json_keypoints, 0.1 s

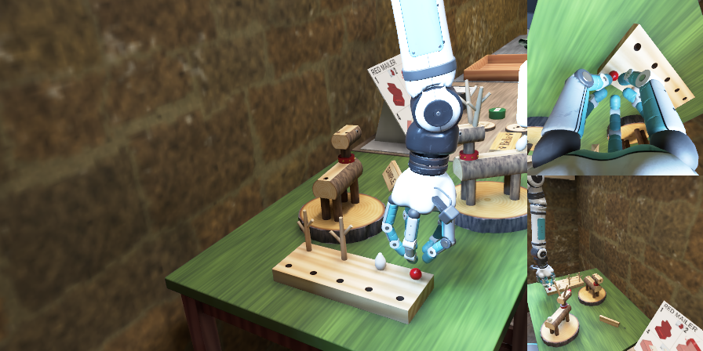R 327 125 85, 12 6 -99, 97 -23 10, 26, tips 0 -21 147, 20 -7 147, 12 17 146, -12 17 147, -20 -7 147. Base. Camera 33 832 544, 61 -70 -36, -78 -61 -13
{"arm": {"points": [313.4, 118.0, 204.1, 305.2, 130.0, 82.8, 349.3, 119.6, 87.3], "thumb": [0.0, -20.9, 146.7], "index": [20.1, -6.8, 146.8], "middle": [12.2, 16.9, 146.3], "ring": [-12.2, 16.6, 146.7], "little": [-20.4, -6.6, 146.6]}, "base": [0.0, 0.0, 0.000]}

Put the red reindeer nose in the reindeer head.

{"arm": {"points": [311.2, 118.8, 200.5, 302.3, 129.9, 79.2, 347.3, 120.9, 83.8], "thumb": [0.0, -21.1, 146.8], "index": [20.2, -6.9, 146.9], "middle": [12.3, 17.4, 146.5], "ring": [-12.2, 17.0, 147.0], "little": [-20.3, -6.5, 146.6]}}
